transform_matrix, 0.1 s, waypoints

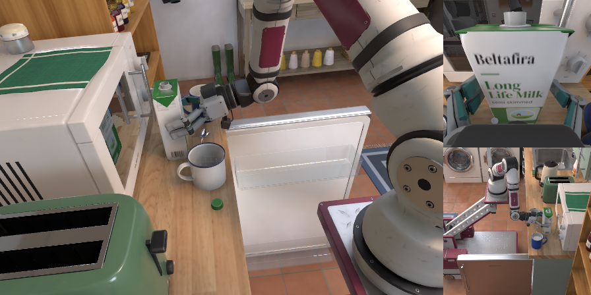R 619 -416 1015, 97 2 -26, 2 -100 -1, 112. Camera 509 240 1421, -2 -78 -62, -99 8 -7
matrix: 0.259 0.016 0.966 0.619 -0.005 -1.000 0.018 -0.416 0.966 -0.009 -0.259 1.015; gripper: 0.112

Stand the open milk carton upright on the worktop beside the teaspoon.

matrix: 0.261 0.016 0.965 0.598 -0.006 -1.000 0.018 -0.416 0.965 -0.010 -0.260 1.020
